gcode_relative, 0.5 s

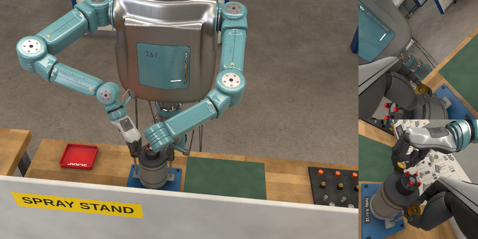R 431 -61 183, 0 1 -100, 74 67 1, 12, tips 13 27 124, 15 64 126, 7 45 63. L 431 68 183, 0 0 -100, 100 -5 0, 11, tips 17 -30 124, 15 -66 125, 6 -45 63. Base. Camera 1251 190 1190, -70 -8 -71, -12 99 1

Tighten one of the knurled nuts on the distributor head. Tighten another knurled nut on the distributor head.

T1 G91 G1 X-0.4 Y-2.9 Z20.4 A0.0 B0.0 C0.0 S21.6
T1 M100 (thumb) 0.3 -8.8 0.1
T1 M100 (index) -0.5 10.5 -0.5
T1 M100 (middle) 0.0 -1.1 3.2
T2 G91 G1 X-0.1 Y-0.5 Z-0.6 A0.0 B0.5 C-20.6 S0.0
T2 M100 (thumb) -1.7 -0.8 0.0
